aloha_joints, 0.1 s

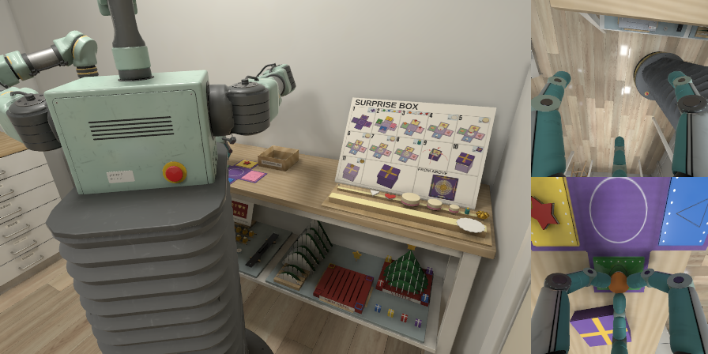R joints 91 23 -109 93 113 -83 -20, 514 -92 839, 2 2 -100, -40 92 1, 25, tips 0 -22 132, 17 10 132, -17 10 132. L joints 103 53 -84 112 -122 128 -74, 439 267 1056, 0 0 -100, 0 -100 0, 142, tips 0 82 147, 71 -41 147, -71 -41 147. Torso joints 345. Base. Camera -653 -199 1342, 89 -6 -44, -9 -99 -4
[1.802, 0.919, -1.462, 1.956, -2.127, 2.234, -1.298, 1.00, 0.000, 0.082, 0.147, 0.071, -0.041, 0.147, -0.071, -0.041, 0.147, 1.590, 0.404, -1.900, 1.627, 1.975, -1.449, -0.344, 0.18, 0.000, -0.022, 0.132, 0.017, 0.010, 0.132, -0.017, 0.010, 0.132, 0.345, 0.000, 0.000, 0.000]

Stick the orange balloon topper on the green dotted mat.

[1.801, 0.919, -1.462, 1.956, -2.127, 2.234, -1.298, 1.00, 0.000, 0.082, 0.147, 0.071, -0.041, 0.147, -0.071, -0.041, 0.147, 1.589, 0.410, -1.900, 1.629, 1.973, -1.449, -0.348, 0.07, 0.000, -0.021, 0.132, 0.016, 0.009, 0.131, -0.015, 0.008, 0.131, 0.345, 0.000, 0.000, 0.000]
